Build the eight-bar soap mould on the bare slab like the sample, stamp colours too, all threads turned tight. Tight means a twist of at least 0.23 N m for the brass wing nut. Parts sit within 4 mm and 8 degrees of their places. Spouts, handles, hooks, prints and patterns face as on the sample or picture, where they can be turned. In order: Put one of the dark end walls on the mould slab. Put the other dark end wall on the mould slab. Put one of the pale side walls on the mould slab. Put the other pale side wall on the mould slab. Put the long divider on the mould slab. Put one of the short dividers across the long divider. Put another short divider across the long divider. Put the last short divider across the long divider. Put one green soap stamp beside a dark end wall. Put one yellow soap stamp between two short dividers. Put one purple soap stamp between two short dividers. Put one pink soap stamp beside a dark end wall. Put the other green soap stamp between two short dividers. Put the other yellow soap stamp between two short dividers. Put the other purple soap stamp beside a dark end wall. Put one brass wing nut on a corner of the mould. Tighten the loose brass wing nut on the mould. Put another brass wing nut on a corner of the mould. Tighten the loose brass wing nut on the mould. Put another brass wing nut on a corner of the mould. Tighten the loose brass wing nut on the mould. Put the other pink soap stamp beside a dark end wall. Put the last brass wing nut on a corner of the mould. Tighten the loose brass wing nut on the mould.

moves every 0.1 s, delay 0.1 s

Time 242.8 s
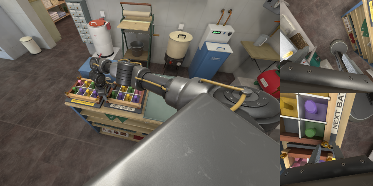C553 R441666367500600500535500406037e491579339 L354565236500600500581500559110e381487179 E464553

R500500500500441500500
R501500500500441500500
R500499500500439500500
R500500501500440500500
R500500501500440500500
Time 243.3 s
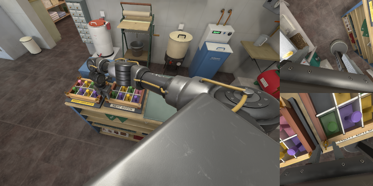C553 R441666366500600500596500473037e491578339 L354564236500600500581500559110e381487179 E464553

R500500500500440500500
R500500500500439500500
R500500500500440500500
R500499500500440500500
R500499500500440500500
